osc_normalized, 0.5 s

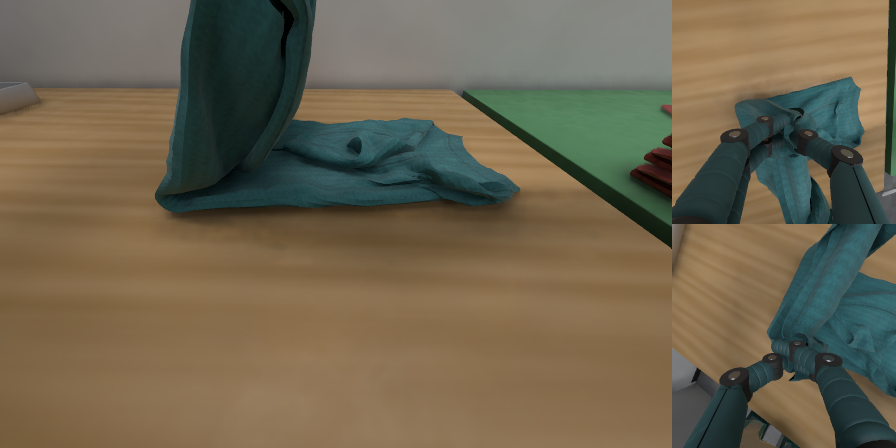R 397 70 216, 17 37 -92, 48 -84 -25, 0, tips 0 3 142, 12 -5 143, -12 16 145. L 597 74 216, 7 -17 -98, -27 -95 15, 0, tips 0 11 145, 12 -1 146, -12 -2 146. Base. Head 0 42. Camera 185 1 160, 74 0 -67, 0 -100 0

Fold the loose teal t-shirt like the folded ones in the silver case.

[0.000, 0.000, 0.000, 0.000, 0.000, 0.000, 1.00, 0.000, 0.000, 0.000, 0.000, 0.000, 0.000, 0.000, 0.000, 0.000, 0.000, 0.000, 0.000, 0.000, 0.000, 0.000, 1.00, 0.000, 0.000, 0.000, 0.000, 0.000, 0.000, 0.000, 0.000, 0.000, 0.000, -0.265, -0.002, 0.000, 0.000]
